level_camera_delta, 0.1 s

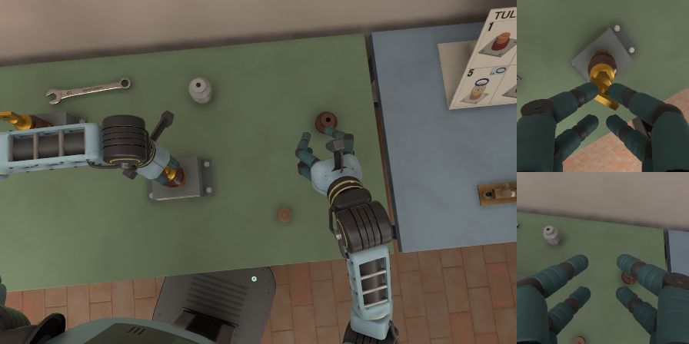R 115 780 160, -19 67 72, 97 0 26, 26, tips 19 -21 131, 19 21 131, -19 21 131, -19 -21 131. L -211 862 131, -1 100 -2, 84 0 -55, 8, tips 18 12 131, 19 -12 131, -19 -12 131, -19 11 131. Base. Camera 1127, 0 99 13, 100 0 0

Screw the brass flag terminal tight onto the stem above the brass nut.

R500500500500500500499t500500500i500500500m500500500r500501500 L500501500500422500499t500499499i500500500m500501500r500500500 B500500500
